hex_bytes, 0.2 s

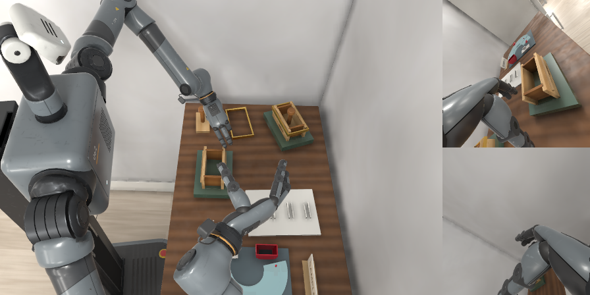R 62 581 386, -5 -3 100, 99 10 6, 96, tips 17 -13 122, 29 106 123, 6 107 125, -18 107 121. L 2 1042 856, 29 96 7, -38 5 92, 96, tips 17 11 123, 29 -104 124, 6 -104 125, -13 -40 66. Camera 2024, 0 80 60, 100 0 0

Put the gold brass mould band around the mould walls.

8008008018018008000008008008008008008008008008008008008007B883280F8117A07470008008008008027F47FB800800800800800800
